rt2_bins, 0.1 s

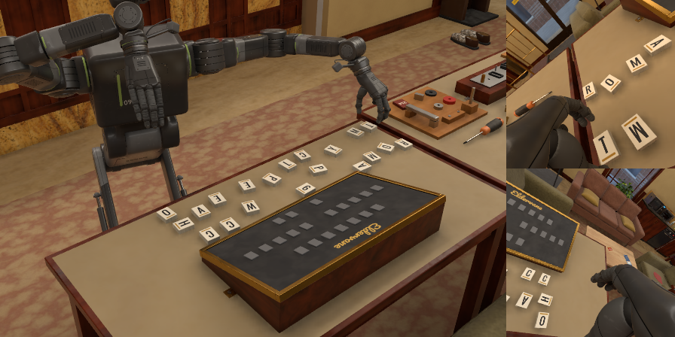R 434 -35 311, 0 0 -100, 100 0 0, 96, tips 15 -12 123, 21 106 124, 4 106 125, -13 107 122, -28 104 102. L 239 713 57, 0 0 -100, -91 -42 0, 66, tips 15 -6 125, 24 -87 125, 6 -87 125, -10 -40 66, -22 -39 60. Base. Camera 1721 -274 996, -78 30 -55, 36 93 0

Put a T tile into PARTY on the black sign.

0 128 128 128 128 128 128 0 128 128 128 128 128 128 128 128 128 128 128 128 128 128 128 128 128 127 128 128 128 79 128 128 128 128 128 128 128 128 128 128 128 128 128 128 128 128 128 128
